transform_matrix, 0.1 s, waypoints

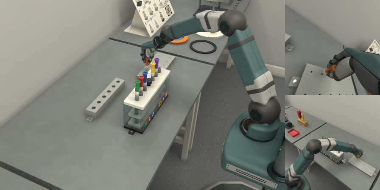R 675 -210 76, 5 -2 -100, 94 -34 5, 7, tips 16 34 124, 24 54 125, 6 57 125. Base. Camera 24 1015 938, 38 -69 -62, -87 -49 2
matrix: 0.343 0.938 0.049 0.675 0.939 -0.342 -0.020 -0.210 -0.001 0.053 -0.999 0.076; gripper: 0.007; thumb: 0.016 0.034 0.124; index: 0.024 0.054 0.125; middle: 0.006 0.057 0.125
base: 0.000 0.000 0.000

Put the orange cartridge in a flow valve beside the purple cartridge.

matrix: 0.342 0.938 0.049 0.670 0.940 -0.342 -0.019 -0.205 -0.001 0.053 -0.999 0.121; gripper: 0.000; thumb: 0.016 0.046 0.120; index: 0.022 0.048 0.123; middle: 0.006 0.050 0.122
base: -0.001 0.000 0.000
